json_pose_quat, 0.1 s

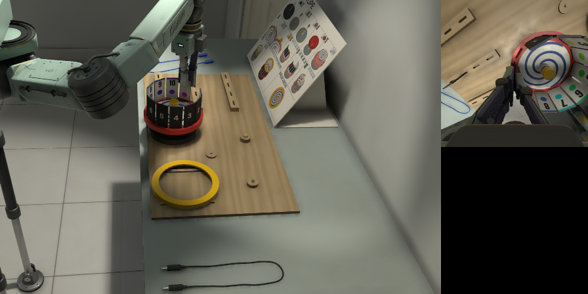R 650 23 131, 0 0 -100, -50 -86 0, 2. Base. Camera 510 -1135 826, 17 77 -61, 99 -15 9
{"arm": {"position": [0.650, 0.023, 0.131], "rotation": [0.001, -0.965, 0.261, 0.000], "gripper": 0.002}, "base": [0.000, 0.000, 0.000]}

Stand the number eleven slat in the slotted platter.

{"arm": {"position": [0.650, 0.023, 0.129], "rotation": [0.002, -0.965, 0.261, 0.000], "gripper": 0.000}}
